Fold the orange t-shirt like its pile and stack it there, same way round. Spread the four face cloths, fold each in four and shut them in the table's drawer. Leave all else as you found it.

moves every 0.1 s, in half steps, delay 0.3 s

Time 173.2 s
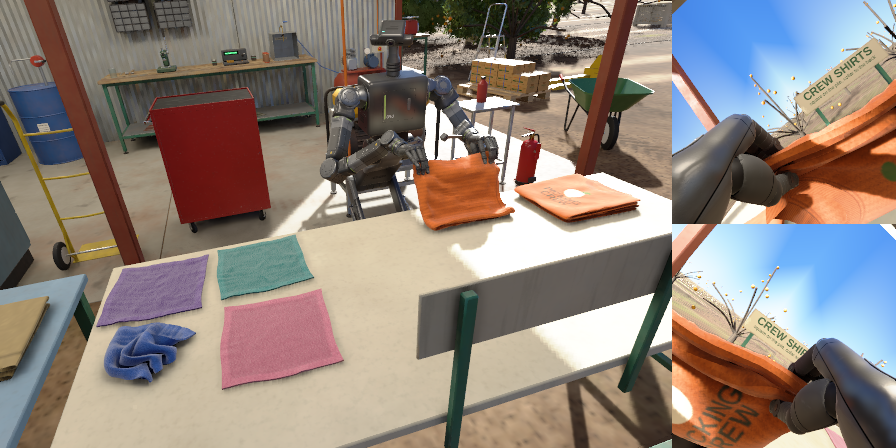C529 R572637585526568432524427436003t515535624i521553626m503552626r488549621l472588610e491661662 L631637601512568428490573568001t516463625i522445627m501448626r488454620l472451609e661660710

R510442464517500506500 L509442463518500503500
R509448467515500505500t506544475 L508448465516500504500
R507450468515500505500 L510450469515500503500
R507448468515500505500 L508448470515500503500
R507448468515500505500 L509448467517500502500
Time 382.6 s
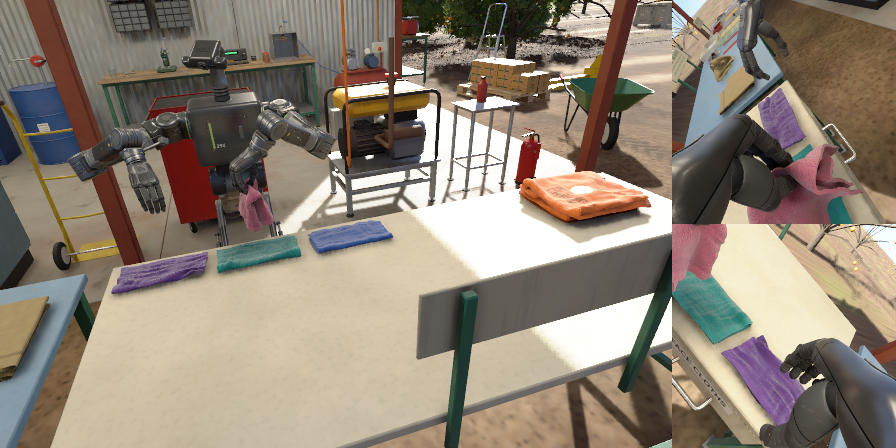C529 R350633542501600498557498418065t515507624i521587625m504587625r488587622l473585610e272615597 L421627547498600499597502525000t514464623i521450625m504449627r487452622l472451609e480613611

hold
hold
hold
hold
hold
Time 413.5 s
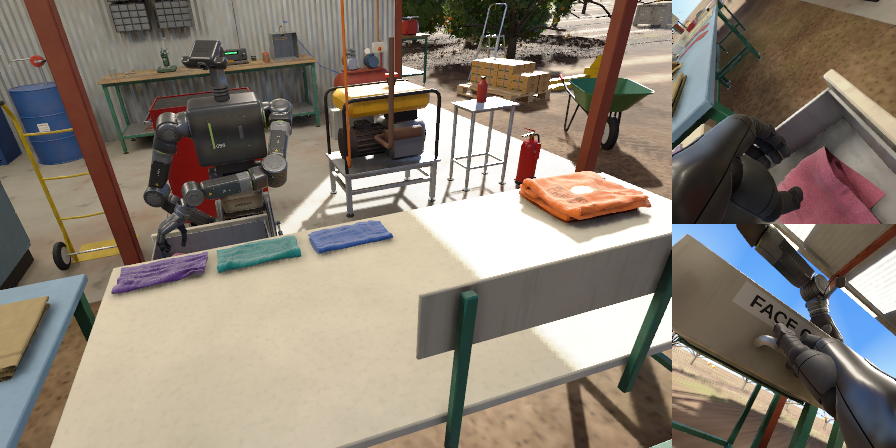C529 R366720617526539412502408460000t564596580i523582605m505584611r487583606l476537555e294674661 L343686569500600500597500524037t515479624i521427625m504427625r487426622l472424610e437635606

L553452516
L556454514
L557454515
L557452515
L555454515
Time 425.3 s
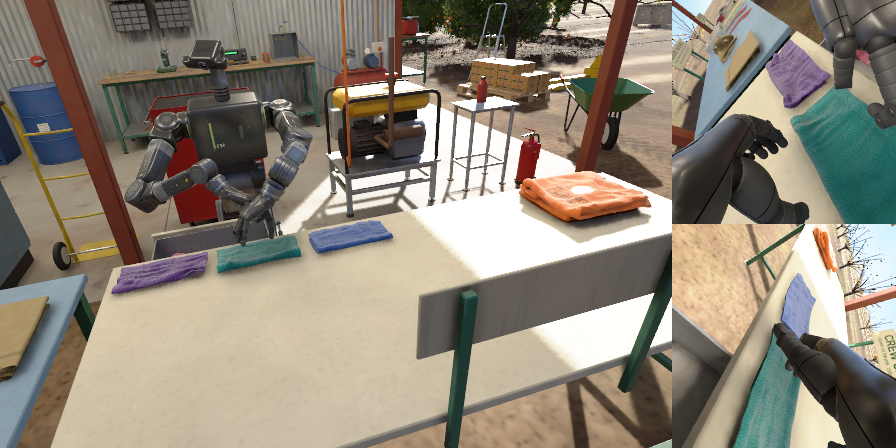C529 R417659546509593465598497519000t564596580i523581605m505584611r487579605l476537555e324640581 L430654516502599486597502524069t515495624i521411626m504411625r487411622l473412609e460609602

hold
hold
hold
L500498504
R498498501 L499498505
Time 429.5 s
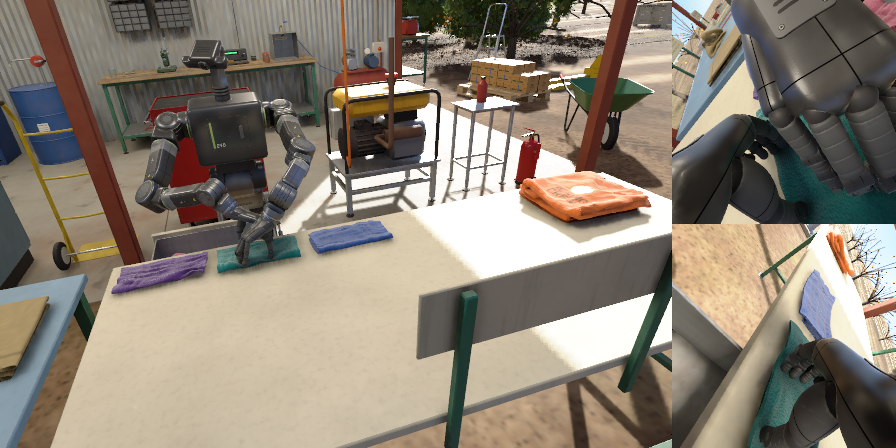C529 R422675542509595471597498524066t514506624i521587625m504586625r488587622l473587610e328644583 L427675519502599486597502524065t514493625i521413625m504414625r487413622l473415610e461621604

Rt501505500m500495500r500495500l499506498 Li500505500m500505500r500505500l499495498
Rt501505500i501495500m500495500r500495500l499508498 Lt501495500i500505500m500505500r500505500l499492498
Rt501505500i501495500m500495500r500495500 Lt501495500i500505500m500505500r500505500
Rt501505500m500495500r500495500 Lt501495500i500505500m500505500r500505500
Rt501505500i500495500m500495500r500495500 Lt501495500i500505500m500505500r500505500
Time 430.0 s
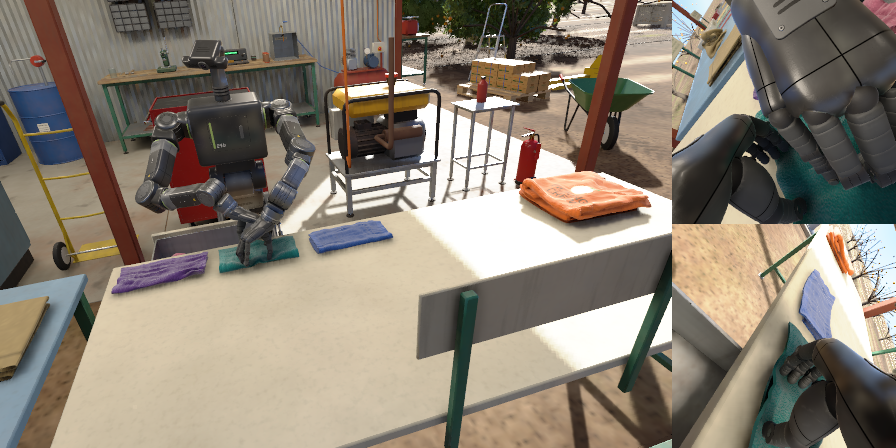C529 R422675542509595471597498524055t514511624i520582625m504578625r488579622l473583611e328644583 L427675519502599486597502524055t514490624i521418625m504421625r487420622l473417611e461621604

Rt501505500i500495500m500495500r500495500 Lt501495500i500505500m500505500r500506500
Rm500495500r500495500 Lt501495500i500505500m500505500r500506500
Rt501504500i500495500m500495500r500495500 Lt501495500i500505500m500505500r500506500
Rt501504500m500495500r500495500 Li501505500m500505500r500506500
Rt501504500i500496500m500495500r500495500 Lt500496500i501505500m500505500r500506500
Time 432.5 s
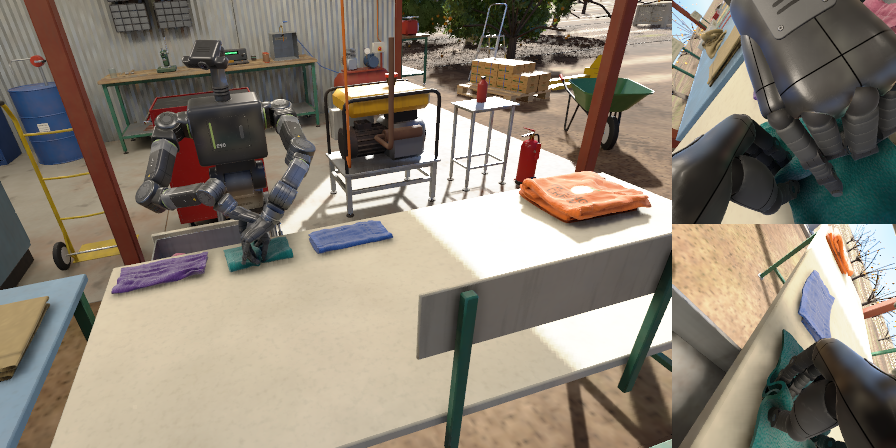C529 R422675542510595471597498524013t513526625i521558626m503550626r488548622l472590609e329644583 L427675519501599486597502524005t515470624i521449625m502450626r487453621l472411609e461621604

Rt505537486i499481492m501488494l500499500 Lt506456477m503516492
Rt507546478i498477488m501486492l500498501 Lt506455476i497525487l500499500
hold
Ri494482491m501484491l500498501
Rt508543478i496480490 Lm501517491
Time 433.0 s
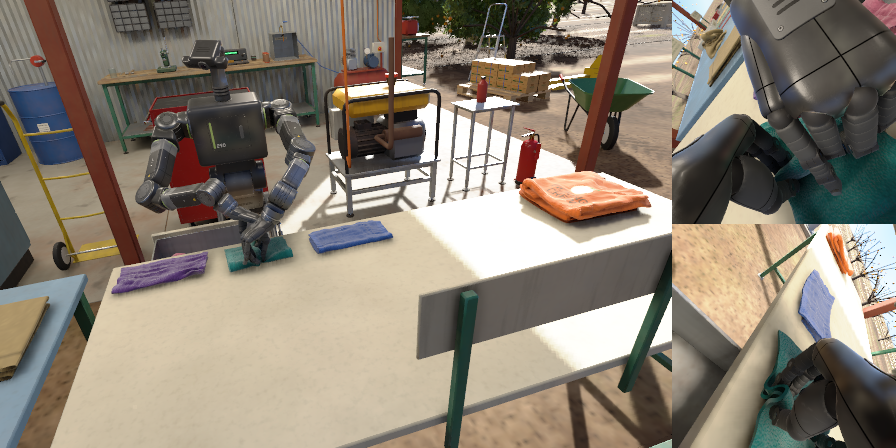C529 R422675542510595470597498524006t513529624i526549624m505550627r488548622l472589609e329644583 L427675519501599486597502524005t515469624i521449626m504449627r488454621l472415610e461621604

Rt509544478i498479490l501500500 Li496526487
Rt509544477i498478489
Rt509545477 Lt506454476
Lt506453475i496525486
Ri498478488
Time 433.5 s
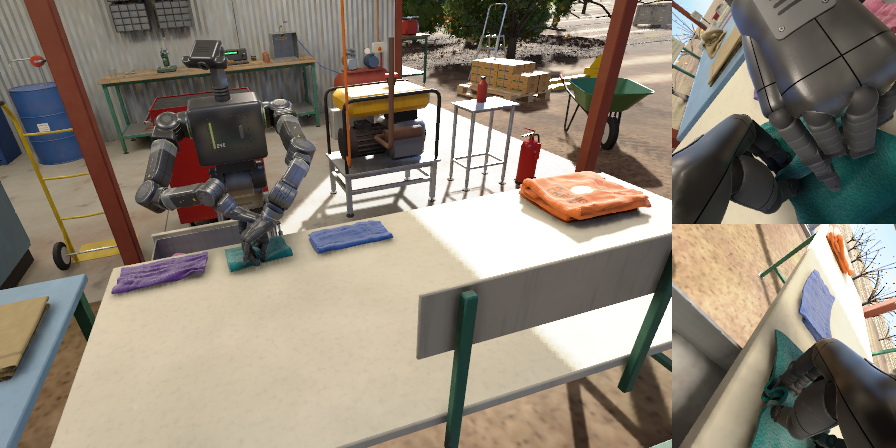C529 R422675542509595471597498524005t511530624i521549625m503551627r488548622l473588610e328644583 L427674519501599486597502524005t515470625i522450626m504450627r488453621l472413610e461621604

R499506503t509546476
Li496526486
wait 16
R499494503 L502494503
R499482503 L502482503
R499474503 L501472502
R499468503i498477488 L499468503
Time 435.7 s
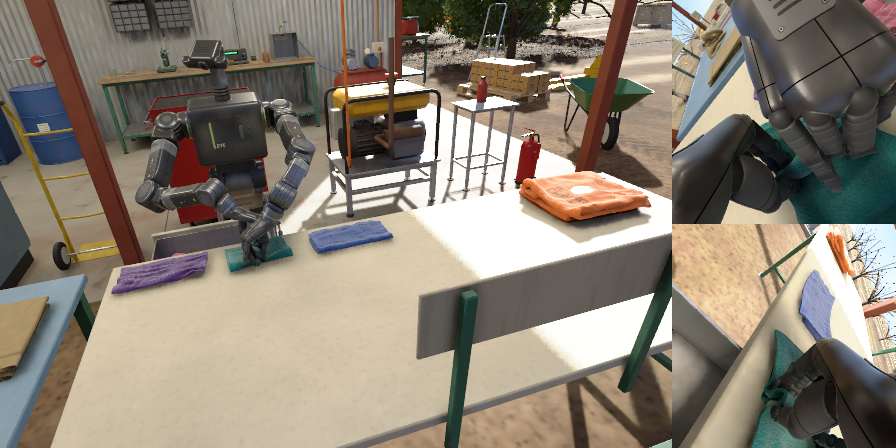C529 R422675542509595471597498524005t511530624i520549625m503551627r488548622l473588610e329644583 L427674519501599486597502524005t516469625i522449626m504449627r488453621l472413610e461621604

R499466503 L500466504
R499464503 L500464504
R499458503 L501456506
R500448504 L500448507
R500440507 L502440508
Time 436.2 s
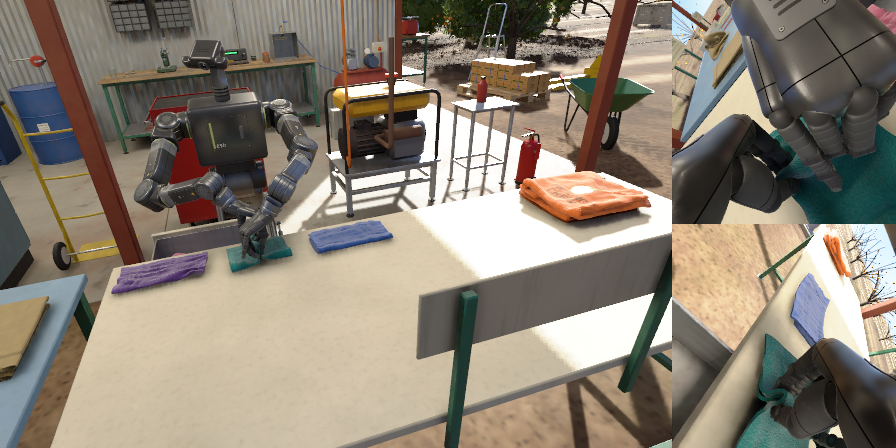C529 R422668542509595471597498524005t512530624i521549625m503551627r488548622l473588610e329641581 L427667519501599486597502524004t516469625i522449626m504449627r488453621l472413610e464618604

R500438507e502468483 L501440506
R499440505498500501500 L501440506e508468498
R500440504 L500440507e508466498
R500440507 L502440508
R500440507 L502442508
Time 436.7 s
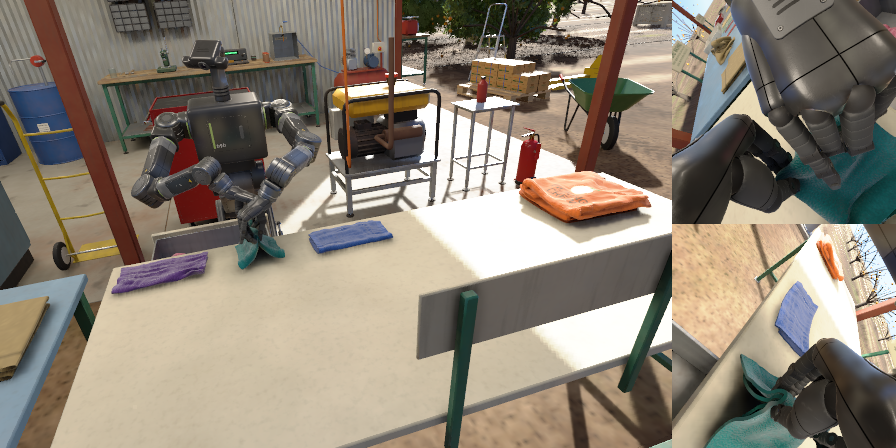C529 R422654543509595470597498524005t512530624i521549625m503551627r488548622l473588610e329635578 L427654520501599486597502524004t516469625i522449626m504449627r488453621l472413610e468612605

R500440507 L501440509
R501444506 L500444507
R500462504 L500462504
R499484503 L499484503
L499496503
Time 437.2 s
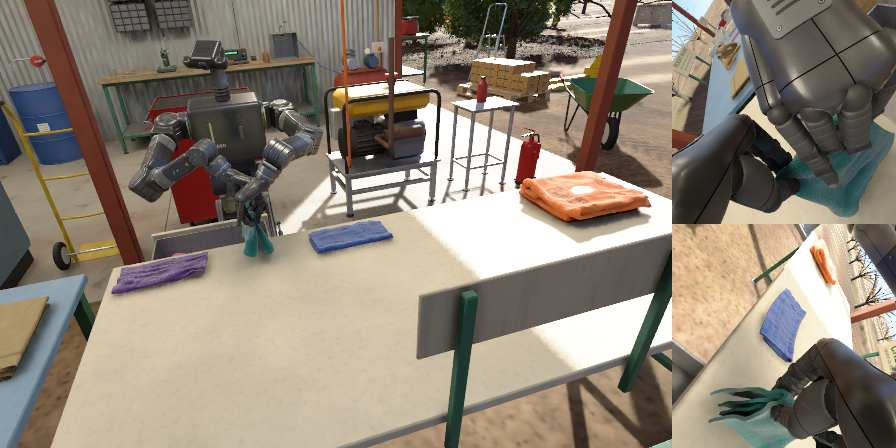C529 R422640544509595470597498524005t512530624i521549625m503551627r488548622l473588610e331628575 L428640522502599486597502524004t516469625i522449626m504449627r488453621l472413610e470605605

hold
hold
hold
hold
hold
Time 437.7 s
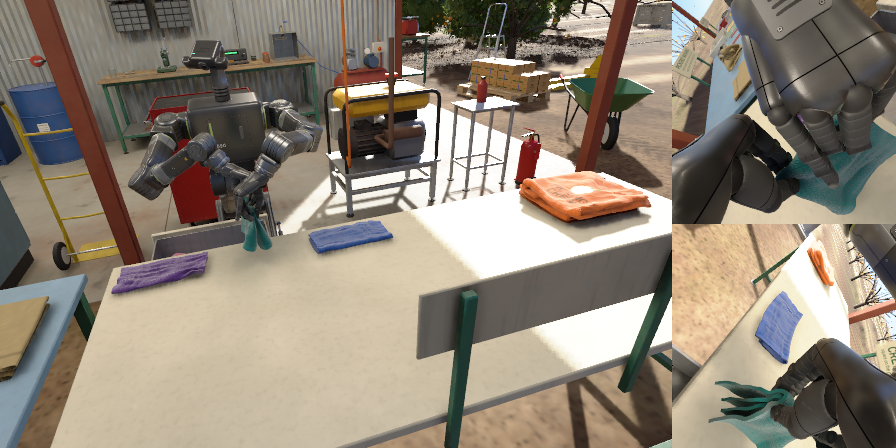C529 R422638544509595470597498524005t512530624i521549625m503551627r488548622l473588610e331627575 L428638522501599486597502524004t516469625i522449626m504449627r488453621l472413610e470604605

hold
hold
hold
hold
hold
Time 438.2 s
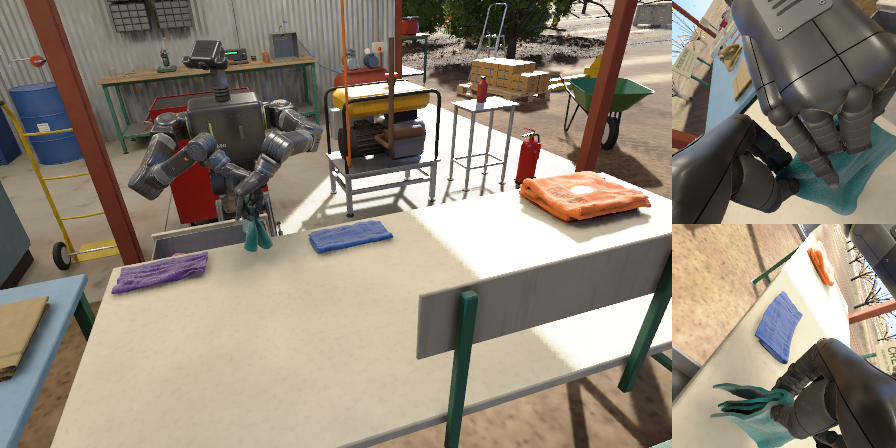C529 R422638544509595470597498524005t512530624i521549625m503551627r488548622l473588610e331627575 L428638522501599486597502524004t516469625i522449626m504449627r488453621l472413610e470604605

hold
hold
hold
hold
hold
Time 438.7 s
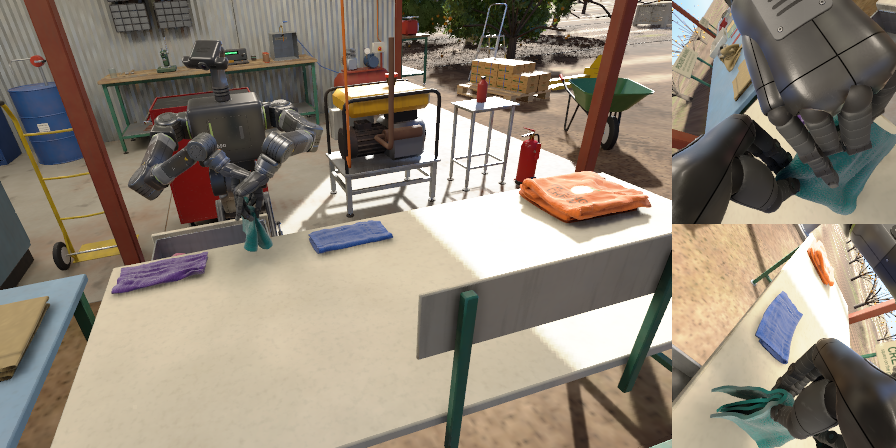C529 R422638544509595470597498524005t512530624i521549625m503551627r488548622l473588610e331627575 L428638522501599486597502524004t516469625i522449626m504449627r488453621l472413610e470604605

hold
hold
hold
hold
hold
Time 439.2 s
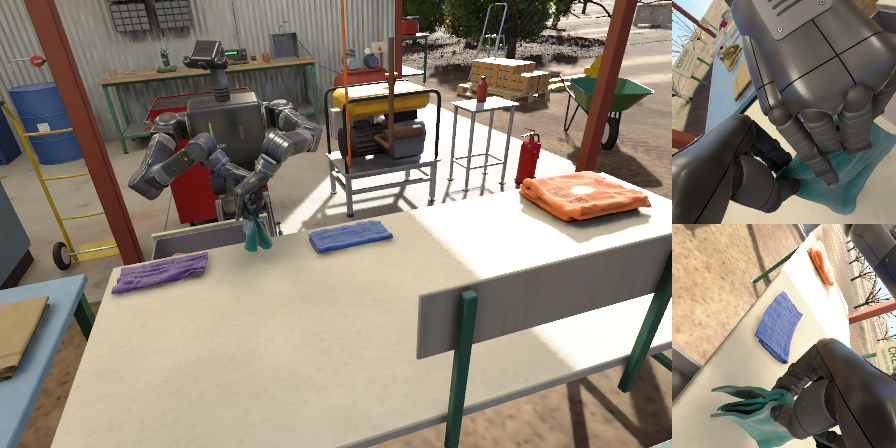C529 R422638544509595470597498524005t512530624i521549625m503551627r488548622l473588610e331627575 L428638522501599486597502524004t516469625i522449626m504449627r488453621l472413610e470604605

hold
hold
hold
hold
hold
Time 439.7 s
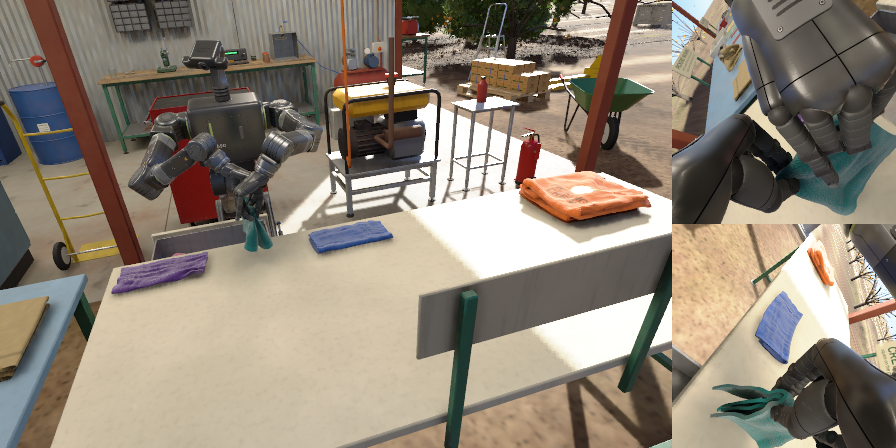C529 R422638544509595470597498524005t512530624i521549625m503551627r488548622l473588610e331627575 L428638522501599486597502524004t516469625i522449626m504449627r488453621l472413610e470604605

hold
hold
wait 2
R493496527 L493496527
R485494550 L486494552
R482492566 L483494567
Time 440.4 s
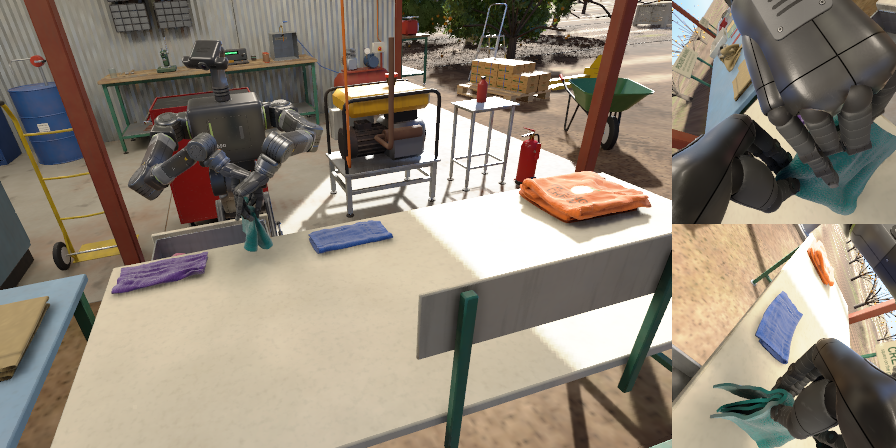C529 R422638544509595470597498524005t512530624i521549625m503551627r488548622l473588610e331627575 L428638522501599486597502524004t516469625i522449626m504449627r488453621l472413610e470604605

R482490566 L483492567e552508530
R482494566 L483492567
R482494566 L484492565
R482494566 L482496566
R484494565 L483494563
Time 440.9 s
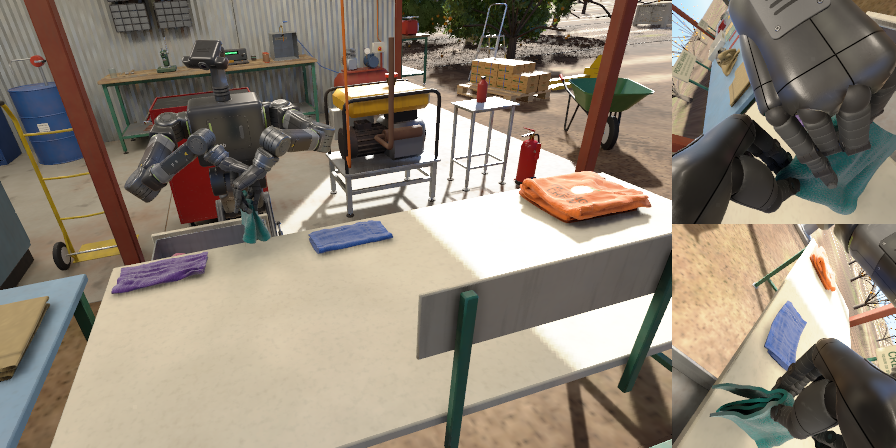C529 R419637557509595470597498524005t512530624i521549625m503551627r488548622l473588610e327629576 L424637534502599485597502524004t516469625i522449626m504449627r488453621l472413610e480607610

R483494563 L484492565
R483496563 L484496565
R485512557 L485512557
R488532551 L488532551e524514521
R489544545 L489544545
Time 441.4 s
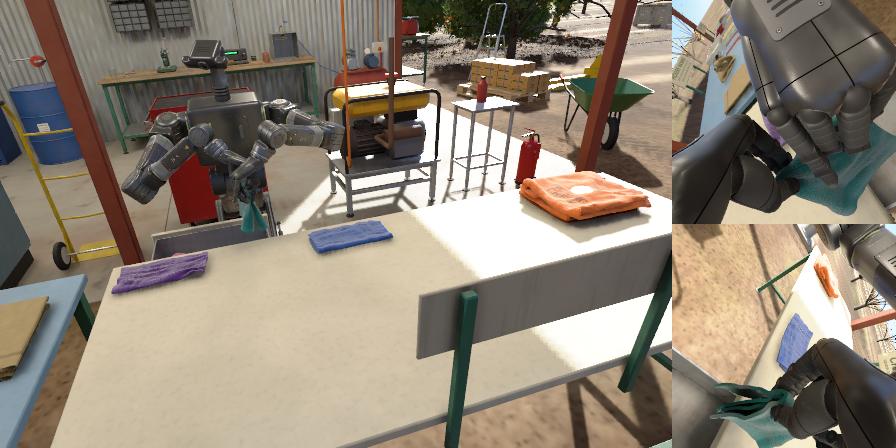C529 R414636573509595470597498524005t512530624i521549625m503551627r488548622l473588610e322631577 L420636551502599485597502524004t516469625i522449626m504449627r488453621l472413610e491609618

R490544543 L490546543
R491544544 L490546543
R491546544 L489544545
R489546545 L491544544
R490546543 L492546542
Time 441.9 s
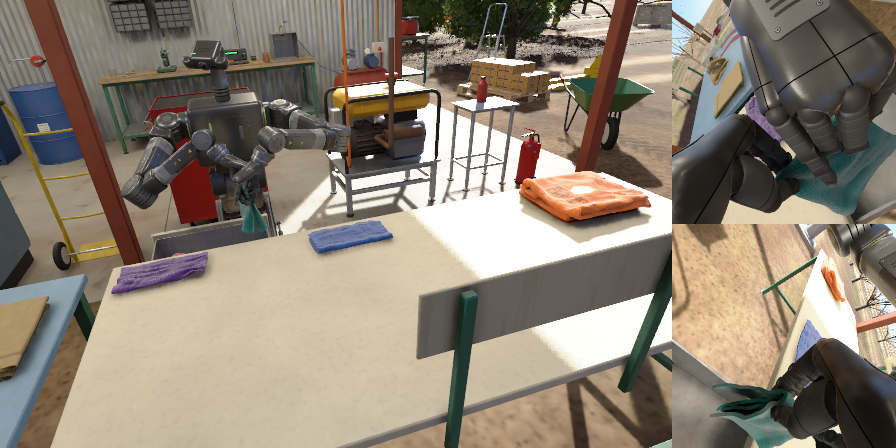C529 R411646585509595470597498524005t512530624i521549625m503551627r488548622l473588610e319639581 L417646563502599486597502524004t516469625i522449626m504449627r488453621l472413610e496614623

R495550531 L495552531
R499554514502500499500 L497554515502500499500
R501560506 L500558504501500497500
R499560503 L502560503
R499560505499500498500 L500560504e499520510
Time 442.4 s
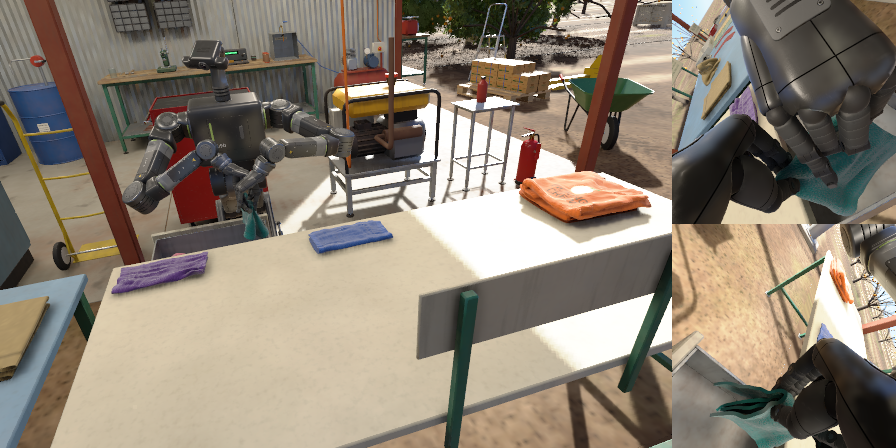C529 R410658593509595471597498524005t512530624i521549625m503551627r488548622l473588610e315647586 L415658571502599486597502524004t516469625i522449626m504449627r488453621l472413610e499621628

R499556505 L500558504501500497500
R498546504501500497500 L498546504
R496540500501500497500 L494538501501500497500
R493534500 L493532500
R490530499499500498500 L490532499500500496500
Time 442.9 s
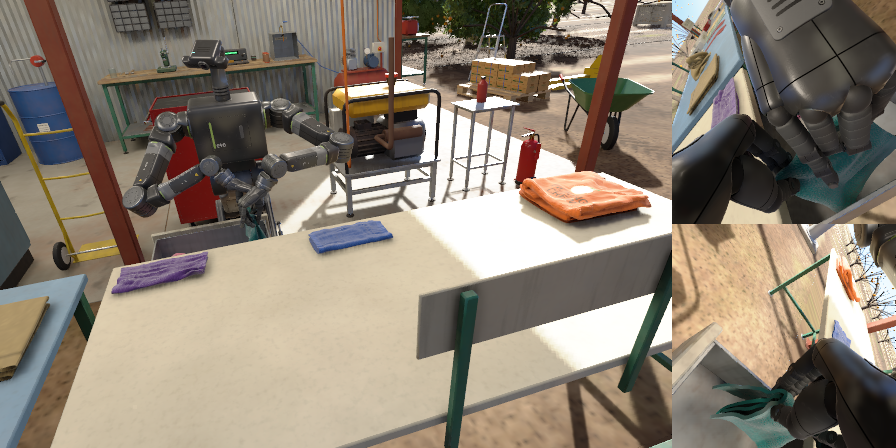C529 R410672594510595471597497524005t512530624i521549625m503551627r488548622l473588610e311652592 L416672571503599487597500524004t516469625i522449626m504449627r488453621l472413610e498625630

R482526497501500497500 L483528498
R474524494500500496500 L472524495500500496500
R466522494500500496500 L466520494
R465522495 L465520492500500496500
R466522494501500497500 L466522494
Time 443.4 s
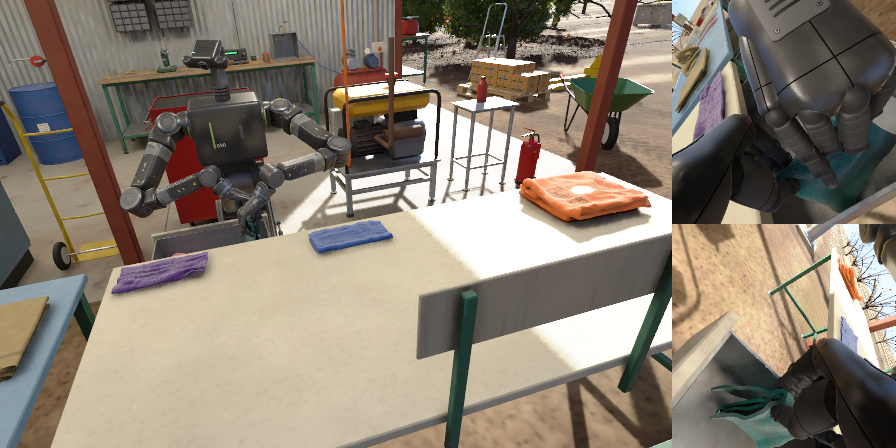C529 R407681593513595472597494524005t512530624i521549625m503551627r488548622l473588610e303655598 L412681571506599487597498524004t516469625i522449626m504449627r488453621l472413610e494630628

R466522494501500497500 L468522493500500496500
R463526491501500497500 L466526494
R461530492500500496500 L461530492501500497500
R461534492 L459534493502500496500
R461534492501502497500 L458534492501500495500
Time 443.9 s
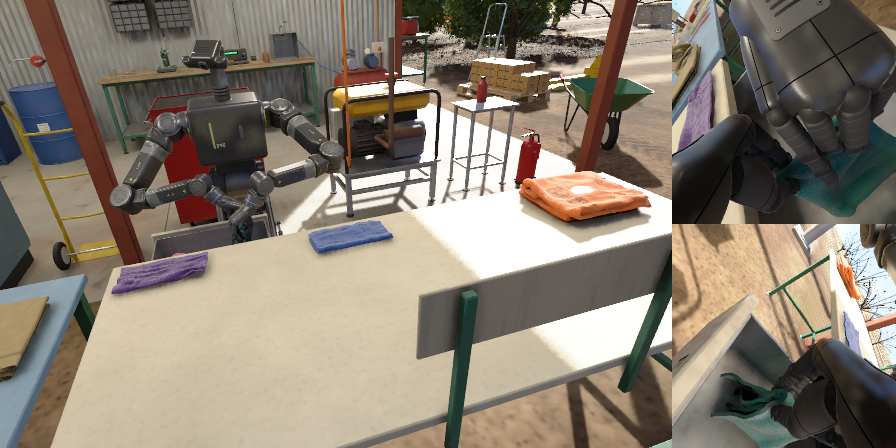C529 R399686591515595472597492524005t512530624i521549625m503551627r488548622l473588610e294653602 L405686569508599487597495524004t516469625i522449626m504449627r488453621l472413610e488632624

R461534492501500497500 L461534492
R461536492502500496500 L461534492500500496500
R459536493500500496500 L461536492
R461534492500500496500 L461534492500500496500
R466528494501500497500 L468526493e463508484
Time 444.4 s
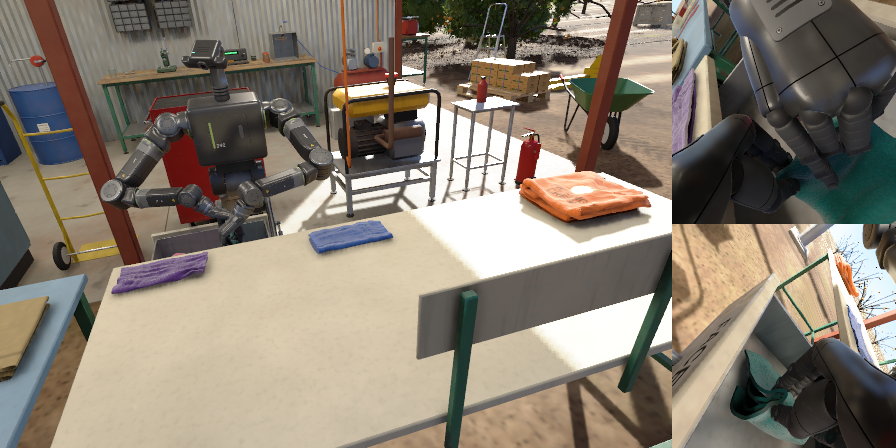C529 R389696588519594473596488524005t511530624i521549625m503551627r488548622l473588610e281649608 L394696566512599489597491524004t516469625i522449626m504450627r488453621l472413610e476638618

R471522494501500497500 L474520494500498496500
R476518495501500497500 L476518495
R476518495501500497500 L476516495501500497500
R477518497501500497500 L477516497501500497500
R477516497 L477516497500500496500
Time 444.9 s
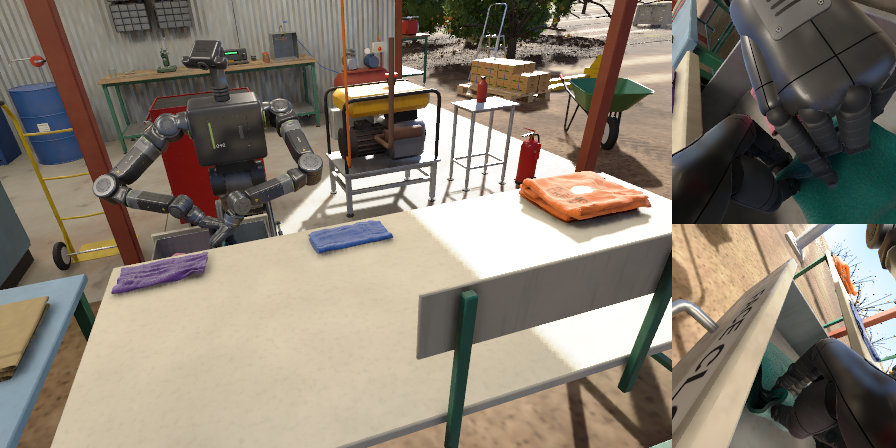C529 R381702586521594473596485524005t511530624i521549625m503551627r488548622l473588610e276646611 L387702564515598489596488524004t516469625i522449626m504450627r488453621l472413610e469640615

R486510499 L486510499
R493502500500502500500
hold
R501498502500500500500
hold
